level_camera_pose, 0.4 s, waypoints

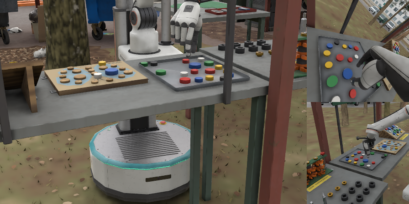R 146 408 1678, -1 100 -1, -37 -1 -93, 29, tips 21 31 177, 22 102 178, 9 62 105, -14 57 94, -31 55 85. Camera 483, -1 35 94, 100 1 0
R537602669499600499463499407029t500500500i500500500m500500500r500500500l500500500

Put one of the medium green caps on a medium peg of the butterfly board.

R556606677500600500483500401029t500501501i500500499r499500501l500500499
